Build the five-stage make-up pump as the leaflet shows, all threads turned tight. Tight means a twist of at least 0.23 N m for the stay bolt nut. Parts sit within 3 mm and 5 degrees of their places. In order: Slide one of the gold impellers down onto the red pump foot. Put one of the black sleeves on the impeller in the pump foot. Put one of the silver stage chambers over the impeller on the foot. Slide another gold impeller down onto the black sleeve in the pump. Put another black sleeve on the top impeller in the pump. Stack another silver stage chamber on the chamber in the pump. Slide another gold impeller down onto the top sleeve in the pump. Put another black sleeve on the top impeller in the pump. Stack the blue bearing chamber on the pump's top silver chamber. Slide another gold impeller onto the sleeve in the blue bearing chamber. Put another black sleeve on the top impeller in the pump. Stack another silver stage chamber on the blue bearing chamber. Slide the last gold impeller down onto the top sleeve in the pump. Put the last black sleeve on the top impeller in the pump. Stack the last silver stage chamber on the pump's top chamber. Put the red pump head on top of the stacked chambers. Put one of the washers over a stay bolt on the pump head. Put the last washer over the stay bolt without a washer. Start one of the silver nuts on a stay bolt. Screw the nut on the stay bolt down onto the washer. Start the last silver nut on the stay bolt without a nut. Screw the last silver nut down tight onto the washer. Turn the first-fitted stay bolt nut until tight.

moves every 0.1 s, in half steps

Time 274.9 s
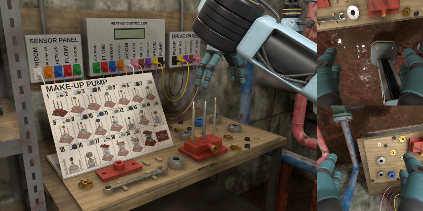C516 R619527512500600500411500454112t519434631i519566631m481566631r481434631e681488468 L546538446500600500588500547112t519566631i519434631m481434631r481566631e531496372

R504500498 L502498499
R504500498500498500500
R504502500500492500500
R507506501500482500500
R511510506500470500500
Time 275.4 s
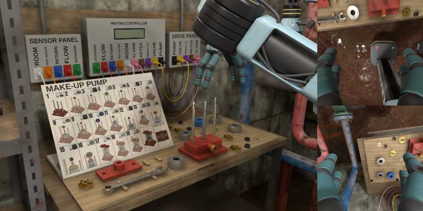C516 R620527512500600500413500450112t519434631i519566631m481566631r481434631e681488468 L546537446500600500588500547112t519566631i519434631m481434631r481566631e532496372

R517516508500454500500
R521522513500440500500
R524526516498426501500
R528530518498414501500e517516514
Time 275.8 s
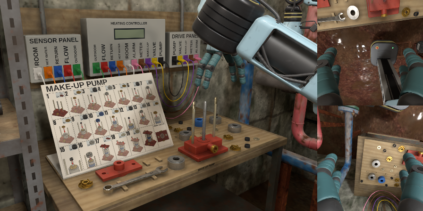C516 R622531514500600500433500426112t519434631i519566631m481566631r481434631e684490470 L546537446500600500588500547112t519566631i519434631m481434631r481566631e532496372

R530536519497402499500e519518514
R532540519500390500500e524518516
R537542519500382500500e528522518
R538544518498376501500e532524519
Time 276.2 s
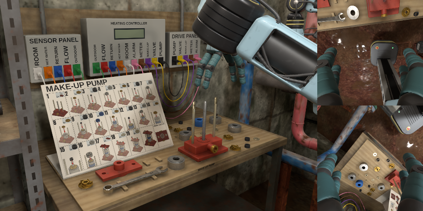C516 R627537517501600499487499401112t519434631i519566631m481566631r481434631e688493473 L546537446500600500588500547112t519566631i519434631m481434631r481566631e532496372

R539546520498370501500e532528519
R539546520499366503500e534528518
R540546517499364503500e535528515
R541546515501366502500e535528515
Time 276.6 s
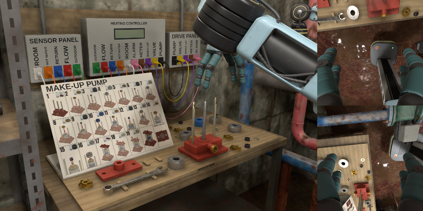C516 R634545521501600498559498419112t519434631i519566631m481566631r481434631e694498476 L546537446500600500588500547112t519566631i519434631m481434631r481566631e531496372

R541544513501368502500e534528513
R538544512501372502500e533528512
R535540511501378502500e529528511
R533538510501386502500e527526508 L501500497
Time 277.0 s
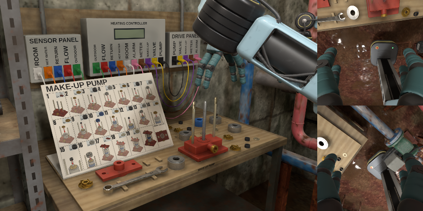C516 R640553523501600499598499481112t519434631i519566631m481566631r481434631e701502478 L546537446500600500588500547112t519566631i519434631m481434631r481566631e532496372

R532534508501396502500e527522506
R528530505501408502500
R524524505501420502500
R520520502503434501500
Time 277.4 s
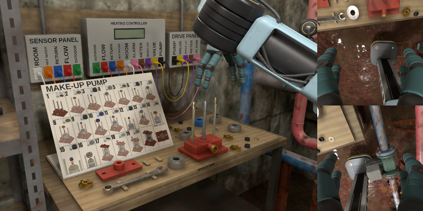C516 R644558525500600499593500536112t519434631i519566631m481566631r481434631e706505479 L546537446500600500588500547112t519566631i519434631m481434631r481566631e531496372

R516516502502448499500
R511512500502462499500
R506506499500478500500
hold
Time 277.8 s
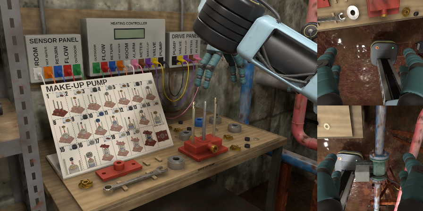C516 R646560525500600500581500558112t519434631i519566631m481566631r481434631e708507479 L546538446500600500588500547112t519566631i519434631m481434631r481566631e531496372

hold
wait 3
R501498497
R503496497
hold
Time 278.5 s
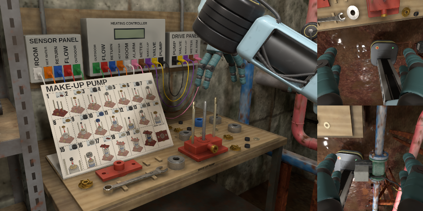C516 R647560525500600500581500559112t519434631i519566631m481566631r481434631e708507479 L546538446500600500588500547112t519566631i519434631m481434631r481566631e531496372

hold
hold
hold
B504501503
B512502511
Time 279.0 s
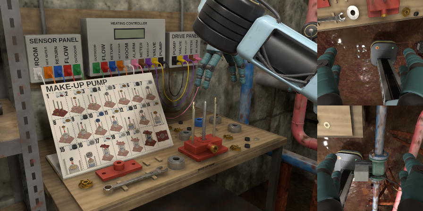C516 R646560525500600500581500559112t519434631i519566631m481566631r481434631e707507479 L546537446500600500588500547112t519566631i519434631m481434631r481566631e531496372

B522505521
B532507530
B540509536
B547511542
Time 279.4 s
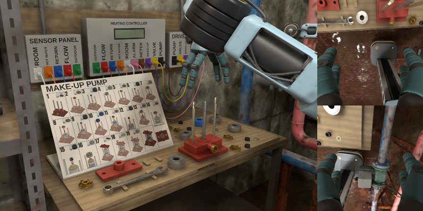C516 R627560534500600500576500565112t519434631i519566631m481566631r481434631e691507493 L532537447500600500584500554112t519566631i519434631m481434631r481566631e524496372

B551512547
B554513550
B554513551
B553513550
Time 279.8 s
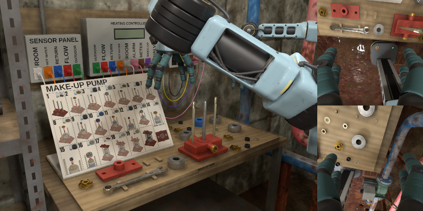C516 R589560546500600500566500575112t519434631i519566631m481566631r481434631e658507514 L508538446500600500576500565112t519566631i519434631m481434631r481566631e510496371

B550512546
R502498495 B545510541
B538509535
B529507527
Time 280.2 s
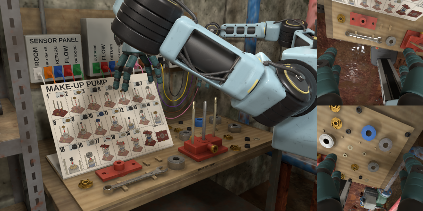C516 R554560551500600500556500583112t519434631i519566631m481566631r481434631e628507528 L486538443501600500567500574112t519566631i519434631m481434631r481566631e498496367

B519504518
B509501509
hold
hold
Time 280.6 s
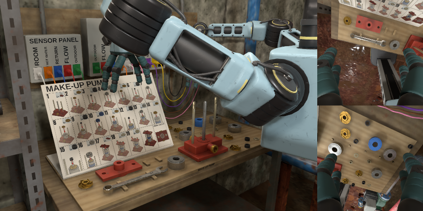C516 R545560552500600500553500585112t519434631i519566631m481566631r481434631e620507531 L481538441500600500565500576112t519566631i519434631m481434631r481566631e495496366

hold
hold
hold
hold
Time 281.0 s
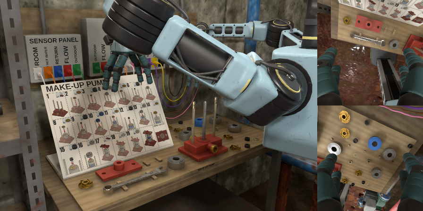C516 R545560552500600500553500585112t519434631i519566631m481566631r481434631e619507531 L481538441500600500565500576112t519566631i519434631m481434631r481566631e495496367

hold
hold
hold
hold
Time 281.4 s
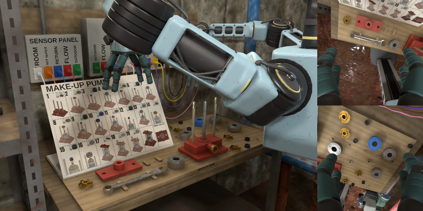C516 R546560552500600500553500585112t519434631i519566631m481566631r481434631e620507531 L481537441500600500565500576112t519566631i519434631m481434631r481566631e495496367

R487516490t500503500i500497500m500497500r500503500
R474536481500498500500t500512500i500488500m500488500r500512500
R453564468500496500500
R439584459t500511500i500489500m500489500r500511500
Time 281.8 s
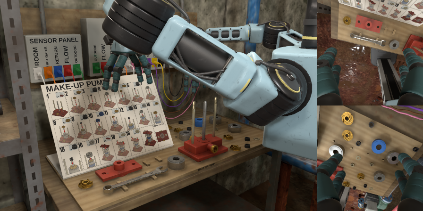C516 R540567549500600500552500585094t519445631i519556632m481556632r481444632e616509531 L481537441500600500565500576112t519566631i519434631m481434631r481566631e495496367

R428598455500496500500t500511499i500490499m500490499r500510499
R421604454t500511500i500489500m500489500r500511500
R421604458501500502500t500511500i500489500m500489500r500511500
R423600464501504502500t500512500i500488500m500488500r500512500
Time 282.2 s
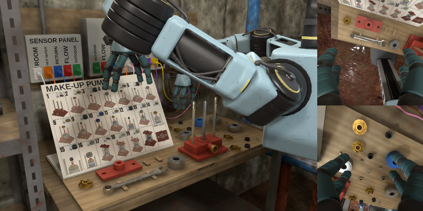C516 R527584542501600500551500586070t519458631i519544631m481544631r481456631e603516529 L481538441500600500565500576112t519566631i519434631m481434631r481566631e495496367

R440584474t500511500i500489500m500489500r500511500
R461568480t500505500i500490500m500490500r500510500
R481542491t500504500i500495500m500495500r500505500
Rt500501500i500499500m500499500r500501500
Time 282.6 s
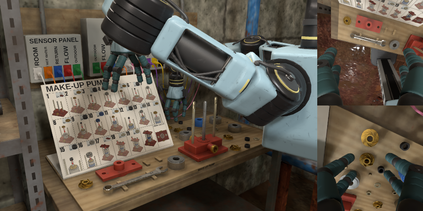C516 R520595539501600500553500585052t519466631i519534631m481534631r481466631e594523525 L481538441500600500565500576112t519566631i519434631m481434631r481566631e495496367

Rt500508499i500491499m500491499r500509499
Rt500501500i500499500m500499500r500501500
Rt500507499i500489498m500489498r500511498
Rt500497500i500502500m500502500r500498500
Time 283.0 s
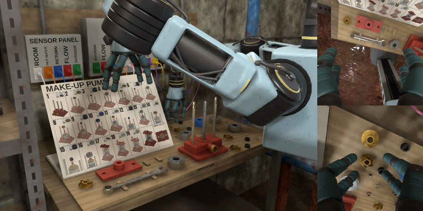C516 R520595539500600500553500585041t519471631i519529631m481529631r481471631e594523525 L481538441500600500565500576112t519566631i519434631m481434631r481566631e495496367

R504498498501510502500
R507496495499526503500
R509494496498550501500e502488499
R511492495498574501500
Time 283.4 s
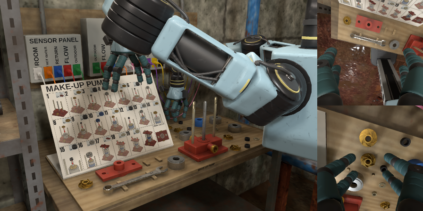C516 R521595539500600499567501575048t519467631i519532631m481532631r481468631e595522526 L481538441500600500565500576112t519566631i519434631m481434631r481566631e495496367

R509490500500594500500
R506488504500604500500
R504490509500602500500
R502490510500592500500
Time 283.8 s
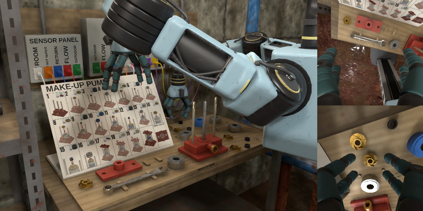C516 R521593540499600500596501526049t519467631i519532631m481532631r481468631e595520526 L481538441500600500565500576112t519566631i519434631m481434631r481566631e495496367

R503498507500574500500
R503510503500552500500
R503514501500530500500
R502512499500514500500
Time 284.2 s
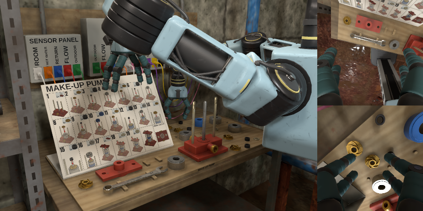C516 R522595540500600500600500497049t519467631i519532631m481532631r481468631e595520526 L481538441500600500565500576112t519566631i519434631m481434631r481566631e495496367

hold
R502500499
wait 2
R506498499500520500500
R510496498500544500500
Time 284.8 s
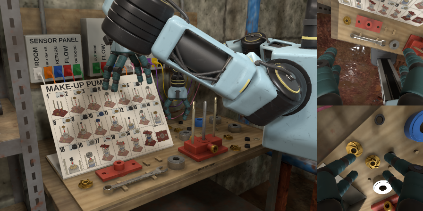C516 R522595541500600500600500494049t519467631i519532631m481532631r481468631e595520526 L481538441500600500565500576112t519566631i519434631m481434631r481566631e495496367

R514496496500574500500
R517494495500596500500
R518494492500612500500e506478499
R519494488500618500500
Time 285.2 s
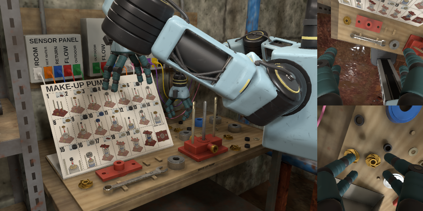C516 R523595540499600500589501455049t519467631i519532631m481532631r481468631e597518526 L481538441500600500565500576112t519566631i519434631m481434631r481566631e495496367

R515494485497622499500
R514494483497622499500e505494502
R509494481498624501500e505496502
R507494482500624500500
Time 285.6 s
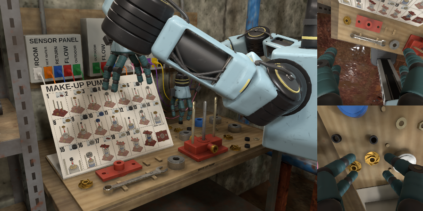C516 R526594538500600500539500408049t519467631i519532631m481532631r481468631e598515526 L481538441500600500565500576112t519566631i519434631m481434631r481566631e495496367

R504494479500624500500e500500500
R500496480500622500500e497502499
R498496481498616501500e492500497
R495498485498608501500
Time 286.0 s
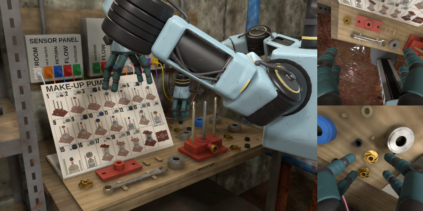C516 R526593534500600500462500407049t519467631i519532631m481532631r481468631e599514526 L481537441500600500565500576112t519566631i519434631m481434631r481566631e495496367

R494506487498586501500
R496514491500560500500
R499514494500534500500
R501508497
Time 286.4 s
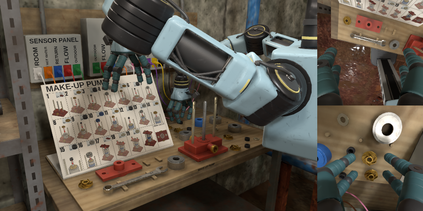C516 R525595533500600500428500430049t519467631i519532631m481532631r481468631e597514525 L481538441500600500565500576112t519566631i519434631m481434631r481566631e495496367

hold
hold
hold
R505496502500478500500
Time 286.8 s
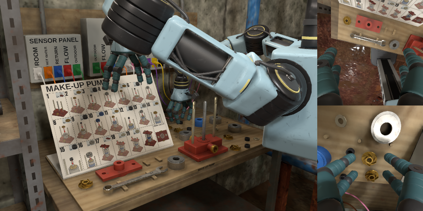C516 R525595532500600500427500432049t519467631i519532631m481532631r481468631e597514525 L481538441500600500565500576112t519566631i519434631m481434631r481566631e495496367

R507494506500454500500
R510494509500424500500
R512494512500402500500
R513494514500386500500
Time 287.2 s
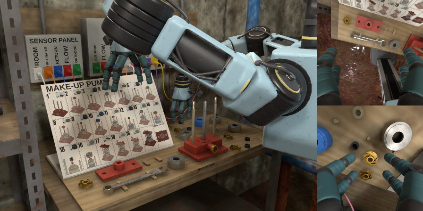C516 R526594534500600500463500407049t519467631i519532631m481532631r481468631e598515526 L481538441500600500565500576112t519566631i519434631m481434631r481566631e495496367

R511494515500378500500
R507494516500376500500
R505496515500376500500
R500496515500374500500
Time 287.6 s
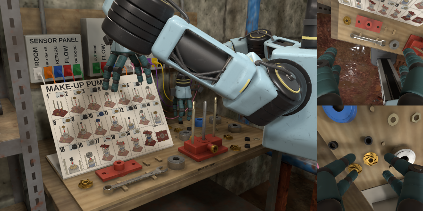C516 R527594536500600499524499403049t519467631i519532631m481532631r481468631e600517528 L481538441500600500565500576112t519566631i519434631m481434631r481566631e495496367

R497496514501374502500
R494496511501374502500e488508497
R491496508501374502500e485512496
R489498505503374501500e480510494
